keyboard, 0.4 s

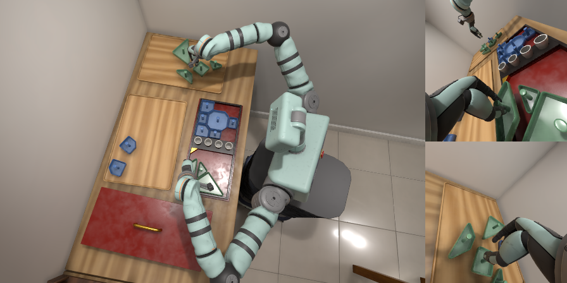R -61 850 673, 0 100 0, -52 0 85, 13, tips 13 21 104, 13 57 106, 6 36 62. L -67 893 168, 0 100 1, 21 1 -98, 2, tips 13 -29 104, 13 -49 106, 6 -37 55. Base. Camera 978, 3 95 31, 100 -3 0

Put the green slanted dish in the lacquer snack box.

L> d2 f10 s2 e1 x2
